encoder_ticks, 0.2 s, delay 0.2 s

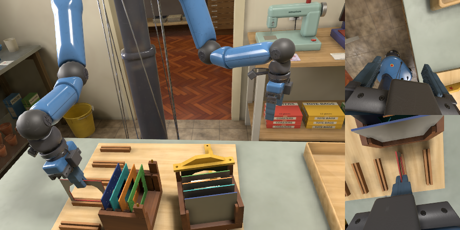R joints 9 31 70 12 -101 -77, 617 -250 118, 3 21 -98, 94 -33 -4, 2. L joints 29 16 95 0 -110 16, 469 432 122, 0 0 -100, 71 -71 0, 94. Torso joints 803. Base. Camera 1178 -28 675, -82 10 -57, 19 98 -11
2147,2399,2842,2189,904,1171,2,2379,2228,3127,2047,791,2229,94,803,0,0,2048

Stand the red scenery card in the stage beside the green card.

2144,2410,2938,2190,821,1278,0,2379,2228,3126,2047,791,2229,94,803,0,0,2048
